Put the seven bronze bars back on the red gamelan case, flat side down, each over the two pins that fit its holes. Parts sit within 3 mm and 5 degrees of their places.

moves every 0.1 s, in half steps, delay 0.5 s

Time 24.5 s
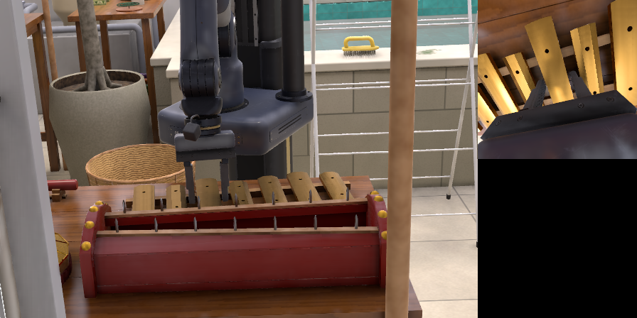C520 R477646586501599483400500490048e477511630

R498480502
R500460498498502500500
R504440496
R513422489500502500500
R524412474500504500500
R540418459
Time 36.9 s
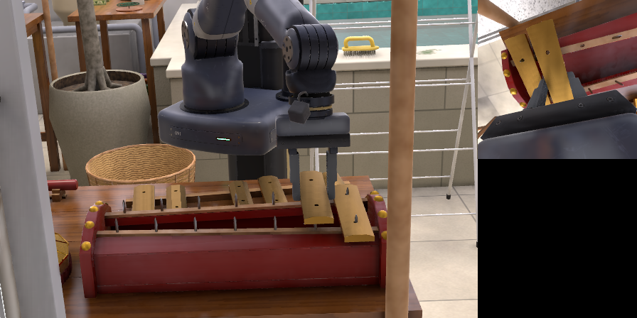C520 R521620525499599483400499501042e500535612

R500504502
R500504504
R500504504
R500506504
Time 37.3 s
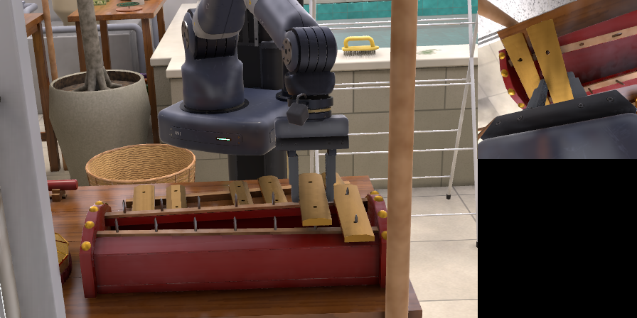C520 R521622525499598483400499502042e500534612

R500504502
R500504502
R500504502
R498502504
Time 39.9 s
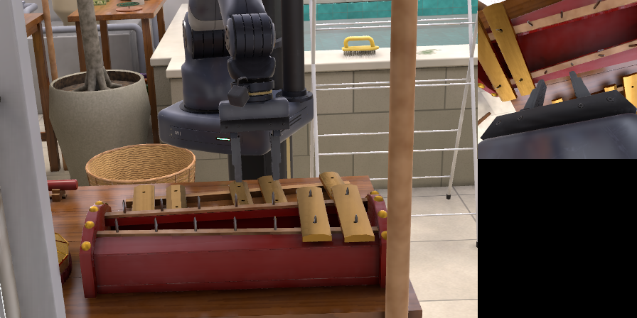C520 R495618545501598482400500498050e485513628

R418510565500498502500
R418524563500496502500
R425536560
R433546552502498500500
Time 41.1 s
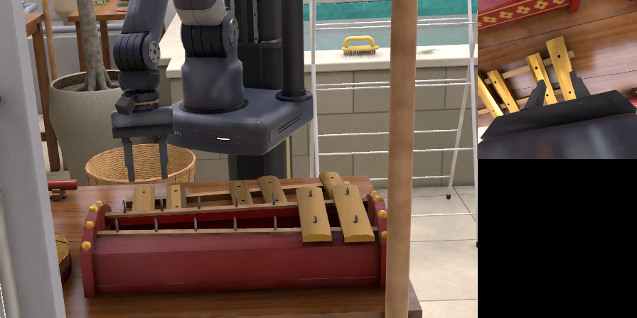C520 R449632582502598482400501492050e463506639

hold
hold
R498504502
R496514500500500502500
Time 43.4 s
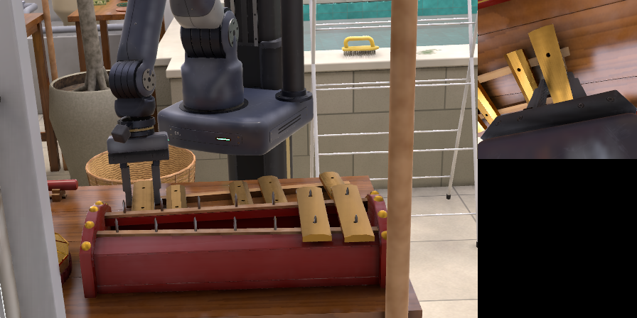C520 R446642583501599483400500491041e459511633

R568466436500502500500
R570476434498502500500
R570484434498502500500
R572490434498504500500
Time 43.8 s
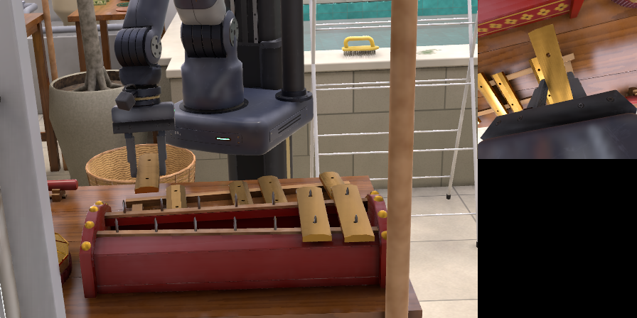C520 R451626578501598483400500493041e466504641

R570494434
R572496432498502500500
R572496434
R570494436498502500500
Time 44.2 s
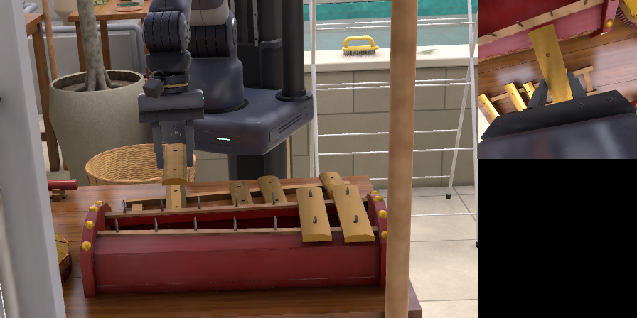C520 R466619564500599483400499495041e473506637

R564494439
R557494445500502498500
R553494450500504498500
R544494460498504500500
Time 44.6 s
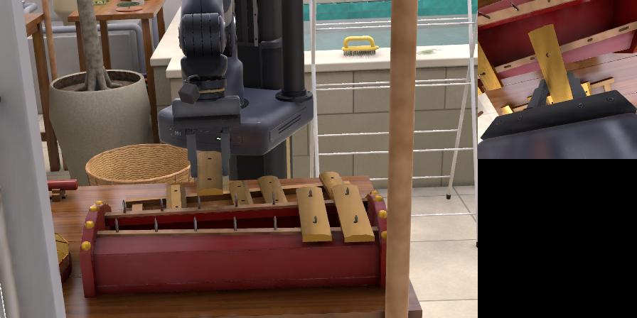C520 R482619548500599483400499498041e480512628

R535494471
R526494478498502500500
R515494487
R509496493
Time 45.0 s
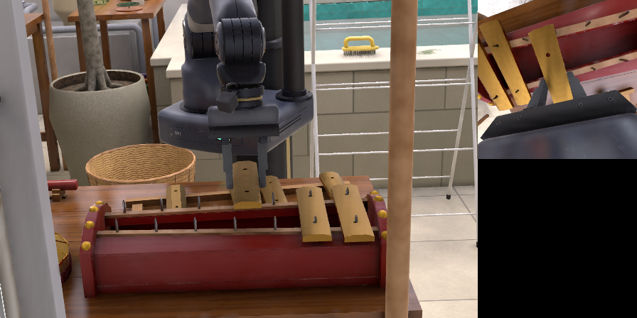C520 R498619533500599483400500500041e489524617

R502498498
R500500502
hold
R500496504
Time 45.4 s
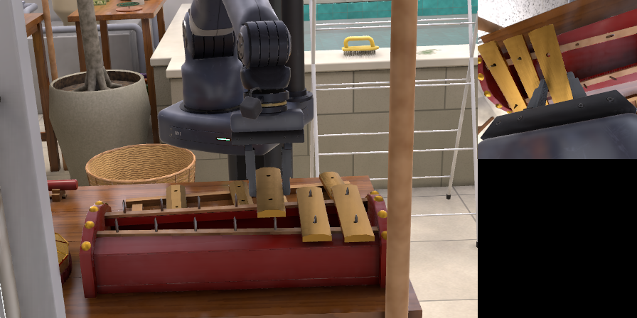C520 R505619527499599483400499501041e491529614

hold
hold
R498494502
hold
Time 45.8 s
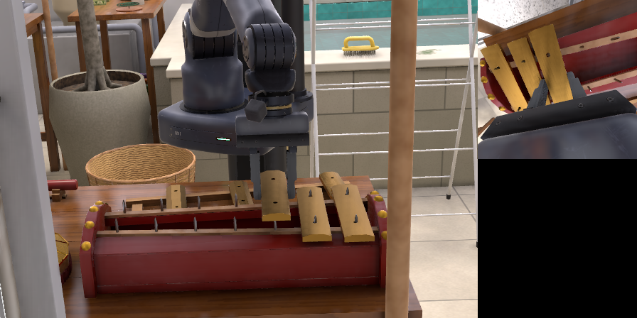C520 R506620525499598483400500502041e492530613

hold
R498498502500502500500
R498504502
R498506502
R500506504
R500504504
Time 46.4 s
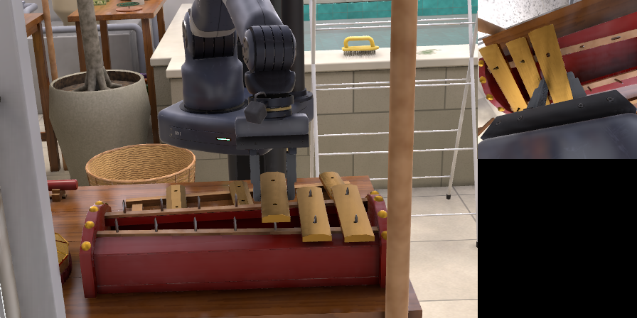C520 R506620525499598483400500502041e492530613

R500504504
R500504502
R500504502
R500504502
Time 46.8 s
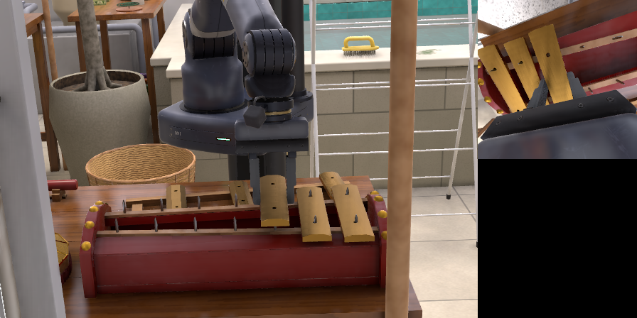C520 R505622525499599483400500503041e492531612

R498504504
R498506504
R500504502
R500506502500500500510
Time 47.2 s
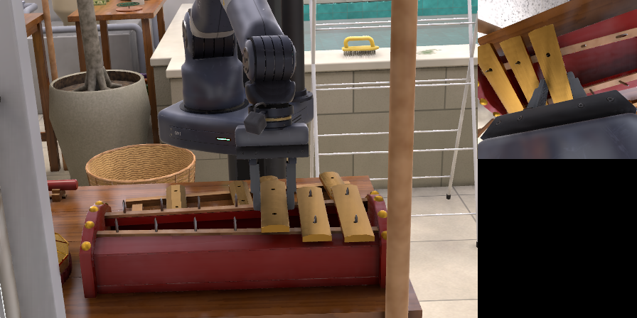C520 R506624525499599483400499503041e492532612

R500502502498500500507
hold
hold
hold
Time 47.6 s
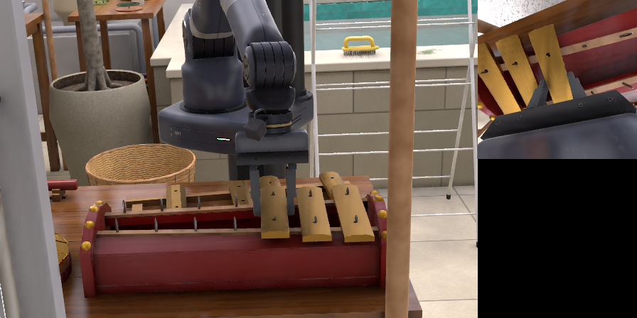C520 R505627525499599483400500503041e492533611

hold
hold
R498490504
R498478504500498500500
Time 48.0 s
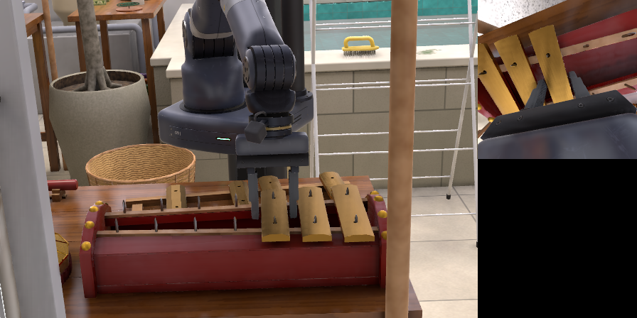C520 R506628525499598482400500503048e492533611

R499464508
R500456518500496500500
R502460546
R501474576500498500500
R502484595500496500500
R503492599
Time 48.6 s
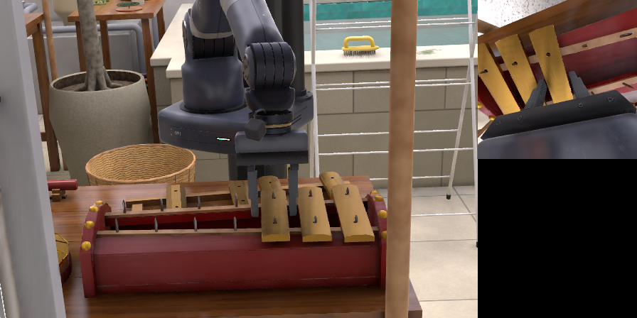C520 R505625526499598482400499502048e492531612

R503498599500496500500
R501498600
R501504598502496498500
R501512598
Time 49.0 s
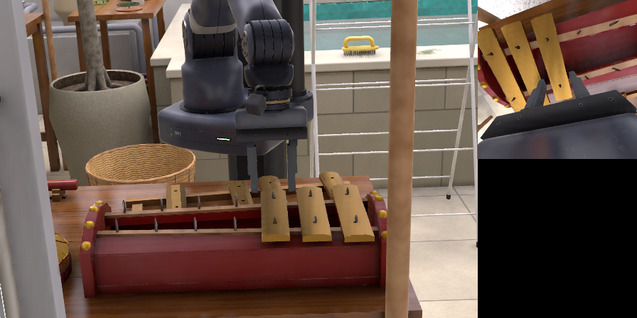C520 R506618537500598482400499499048e492519623

R500524592502496500500
R502536589
R501544578500496500500
R500548566
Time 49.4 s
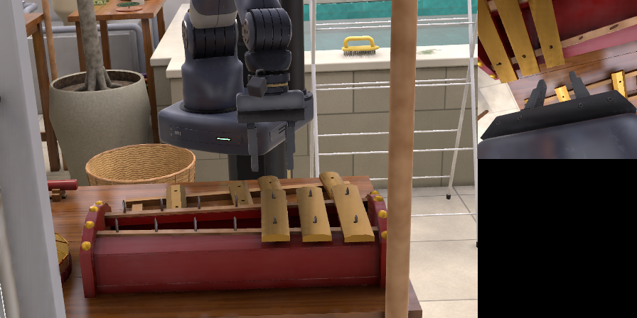C520 R507618556500598482400499497048e491510633

R500548548500498500500
R499544534500496500500
R498534522
R499524512
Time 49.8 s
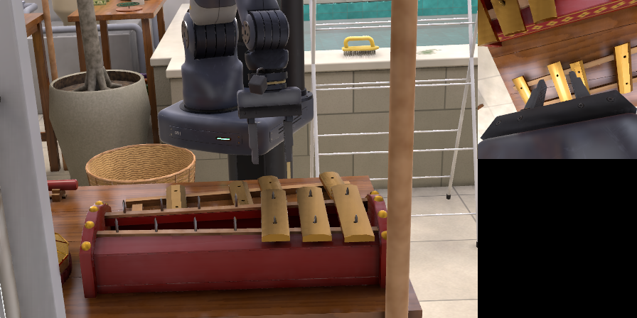C520 R507624576501598482400500494048e491504642

R499516506500498500500
R500508504
hold
hold
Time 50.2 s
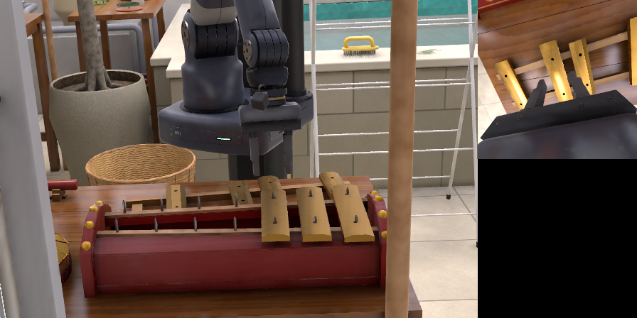C520 R508634587501598482400500492048e493505641

hold
R500506500
R500518500502500498500
R500526502
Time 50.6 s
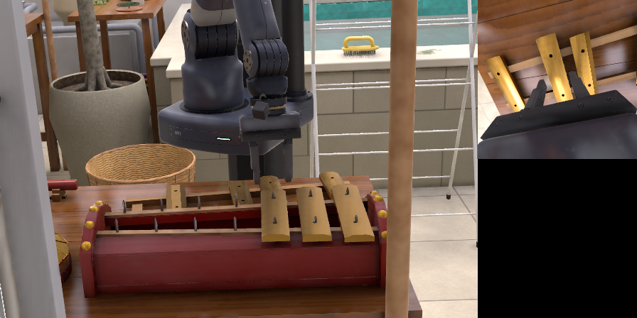C520 R508638589501598482400500490048e494507638

R498528502
R498524502
R498514500500500500472
R498506502
hold
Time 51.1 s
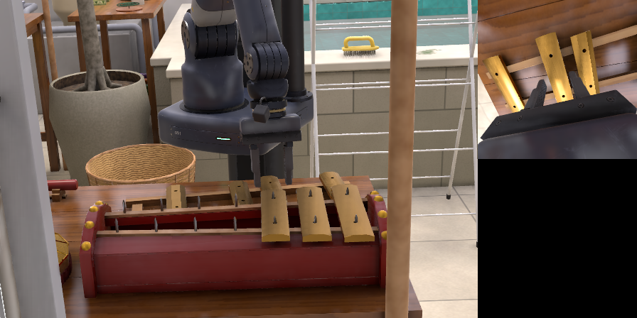C520 R508641589502599483400501490048e495509635

R500500502
hold
hold
R500496502
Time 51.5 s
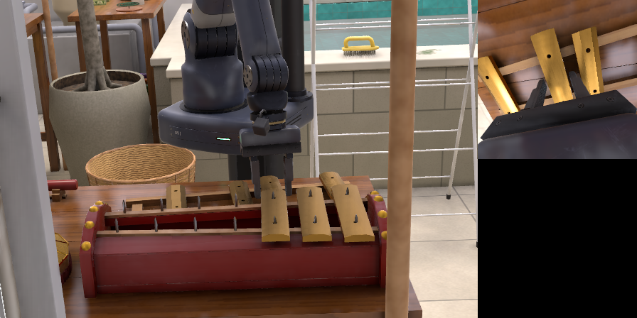C520 R508646589502599483400500490047e496511633

R500484502500502500500
R498466500
R497442494498502500500
R495422484498504500500
R489414465
R483418444500504500500
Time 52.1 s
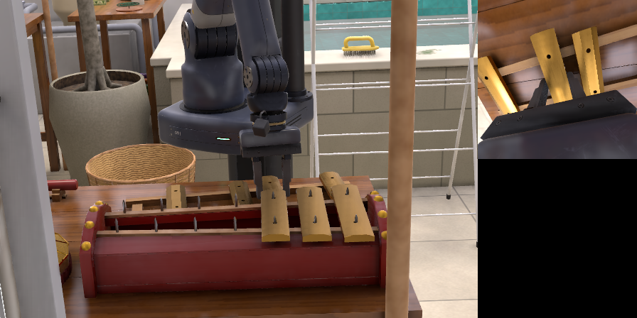C520 R508646589502599483400500490040e496511632

R479434424
R476450410498504500500
R472466403
R470478403500504500500
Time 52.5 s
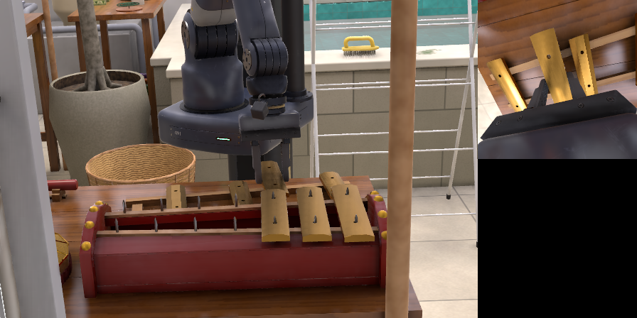C520 R507633586501599483400500493040e492504642

R471486399
R473492399498504500500
R472494405
R473496413498504500500
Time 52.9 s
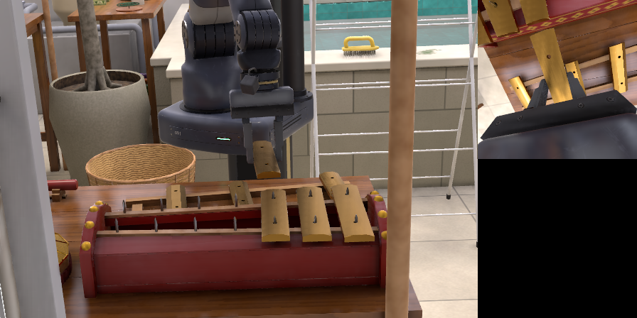C520 R503621571501599483400500495040e489504641

R478496426
R483496438498504500500
R486494451
R489494463498502500500
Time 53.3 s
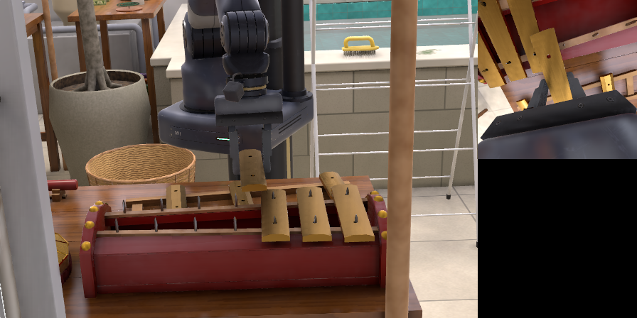C520 R497619549501599484400500498040e487513628

R492494475498502500500
R495496488498502500500
R496498496
R498500502
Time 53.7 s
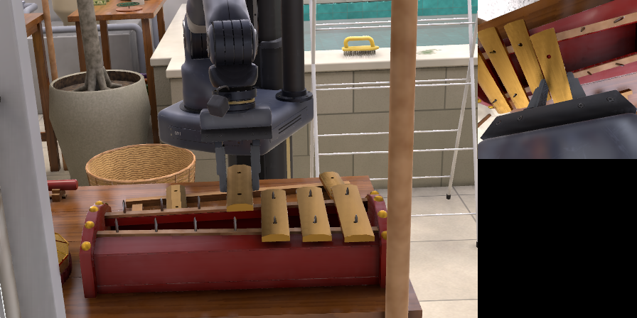C520 R492619532500599484400500501040e485523617

hold
R500496502
R500496502
hold
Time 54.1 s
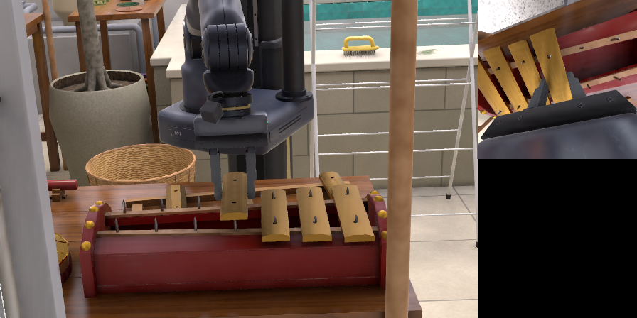C520 R490619526500599483400500502040e484528614

hold
hold
R500496504
R500500504
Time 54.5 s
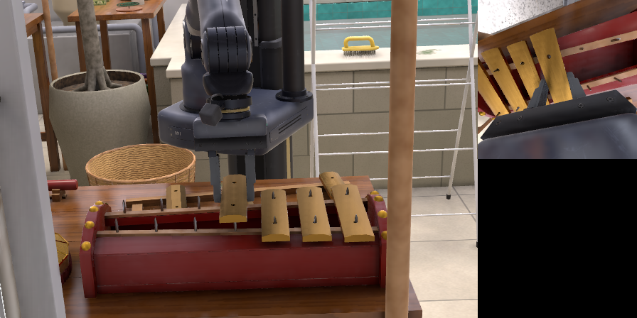C520 R490620526500599483400500502040e484529613

R502504504
R500506504
R500506504
R498504504
R500504502
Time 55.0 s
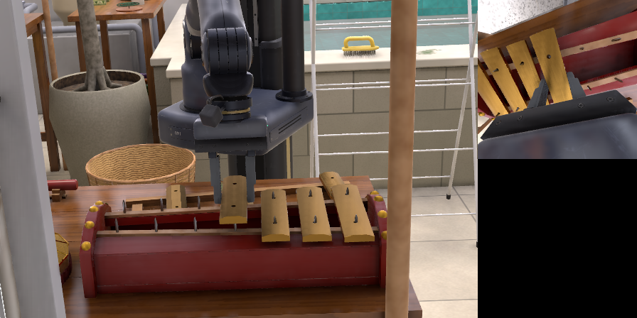C520 R490621526500599483400500502040e484529613

R500504502
R500504502
R498504502
R498506502
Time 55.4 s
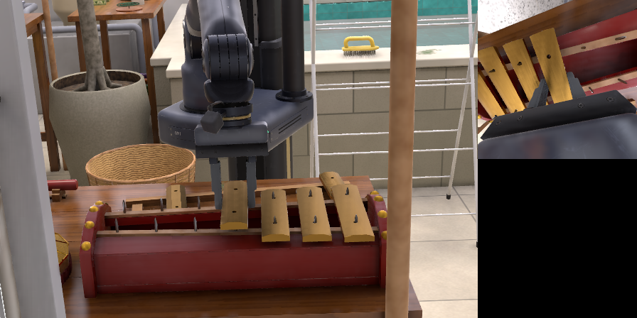C520 R490623526500599483400500502040e484529613

R500506504
R500504504
R500504502500500500510
R500502502500500500507
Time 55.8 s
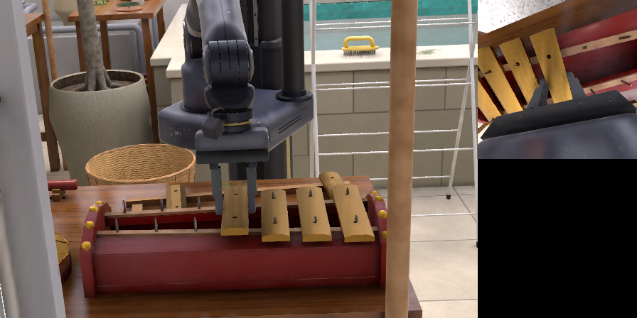C520 R490626526500599483400500502040e484530612

hold
hold
hold
hold
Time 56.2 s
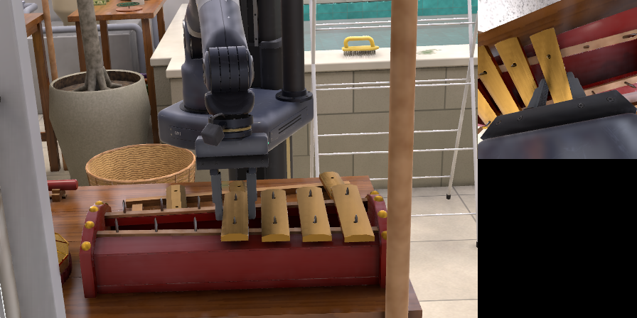C520 R490628526500599483400500502045e484531611

R498490502
R498478502
R503464508500498500500
R511458517500496500500
R527460536
R545472564500496500500
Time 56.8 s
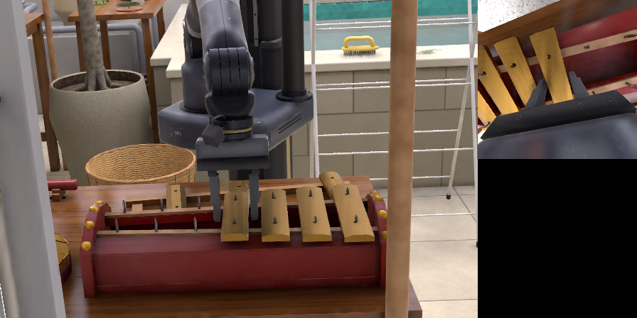C520 R490628526500599483400500502047e485532611

R557484583
R560494590500498500500
R561498588500498500500
R561498586500496500500
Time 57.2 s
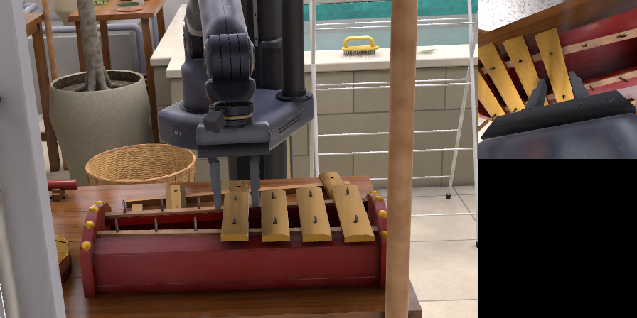C520 R492621528500599483400500500047e486525616

R561498586500496500500
R559498587
R559502585500498500500
R561508586500496500500
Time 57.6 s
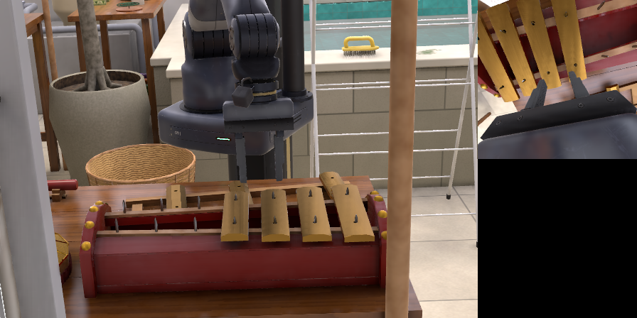C520 R503618543500599483400500499047e490517625

R559518585
R555530583502496500500
R550542573
R541550560500496500500
